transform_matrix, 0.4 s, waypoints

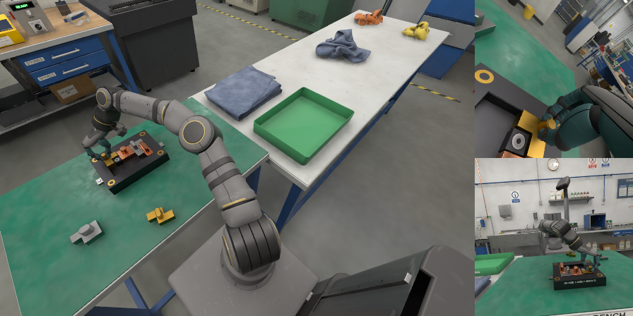R 616 131 60, 0 4 -100, 29 96 4, 7, tips 14 28 104, 21 48 105, 6 47 106. Base. Camera -6 106 598, 44 -43 -79, -70 -71 0
matrix: -0.958 0.286 0.001 0.616 0.286 0.957 0.045 0.131 0.012 0.043 -0.999 0.060; gripper: 0.007; thumb: 0.014 0.028 0.104; index: 0.021 0.048 0.105; middle: 0.006 0.047 0.106
base: 0.000 0.000 0.000

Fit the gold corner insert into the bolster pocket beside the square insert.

matrix: -0.958 0.286 0.000 0.616 0.286 0.957 0.044 0.131 0.012 0.042 -0.999 0.055; gripper: 0.000; thumb: 0.014 0.032 0.103; index: 0.020 0.046 0.104; middle: 0.005 0.045 0.104
